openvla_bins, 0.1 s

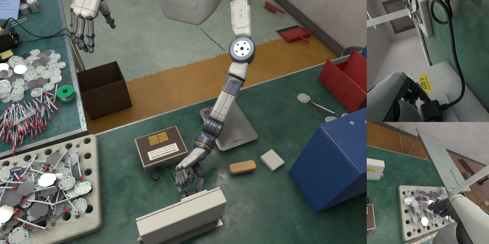R -233 -243 755, 3 60 80, -41 74 -53, 96, tips 15 -12 123, 21 106 124, 4 106 125, -13 107 122, -28 104 102. L 25 223 831, 17 96 -23, 98 -14 15, 16, tips 15 -25 123, 15 -67 125, 6 -45 63, -10 -43 56, -22 -42 51. Camera 903, -3 -59 -80

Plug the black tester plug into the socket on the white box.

128 128 128 128 128 128 255 128 128 128 128 128 128 128 128 128 128 128 128 128 128 128 128 128 128 128 128 128 40 128 134 129 127 121 129 128 128 128 128 128 128 128 128 128
